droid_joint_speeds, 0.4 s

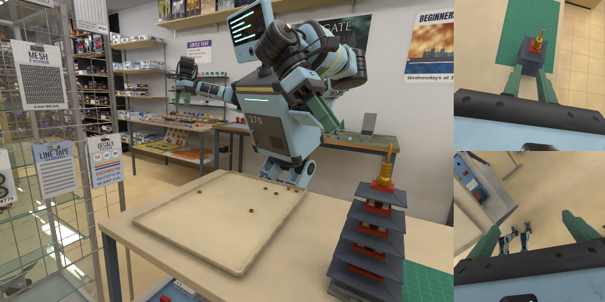R joints 132 60 -76 119 -79 104 -119, 438 -278 314, 17 0 -98, 0 -100 -1, 110. L joints 147 51 -119 61 70 -109 -73, 535 617 328, -20 61 -76, 95 32 0, 27. Torso joints 403. Base. Camera 976 865 386, -58 -78 -25, -81 59 3

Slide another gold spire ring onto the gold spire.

[0.00, 0.00, 0.00, 0.00, 0.00, 0.00, 0.00, 0.00, -0.20, 0.07, 0.06, 0.70, 0.17, -0.06, 0.77, 0.75, -0.001, 0.000, 0.000, 0.000]
